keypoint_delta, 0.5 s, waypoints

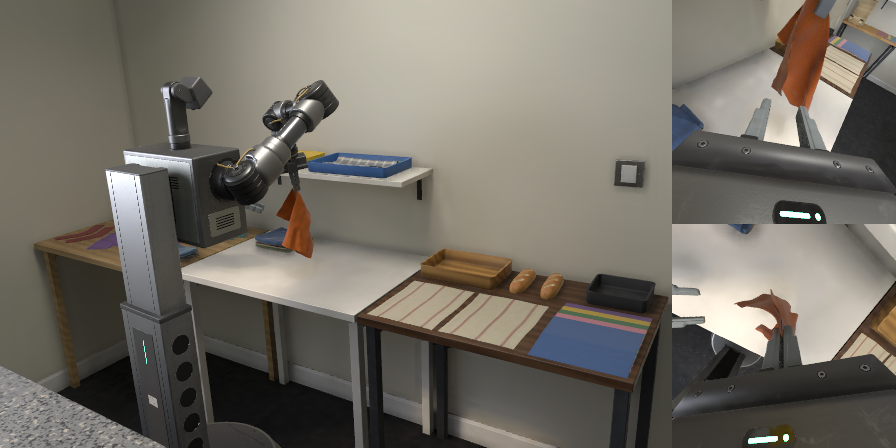R -174 503 2183, 12 97 20, 97 -15 18, 3. L -320 586 2221, 91 40 -7, -8 0 -100, 36. Base. Camera 1645, -2 29 96, 100 6 0

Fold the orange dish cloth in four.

R500500500504499501496501499 L500500501499500498501500498 B500500500
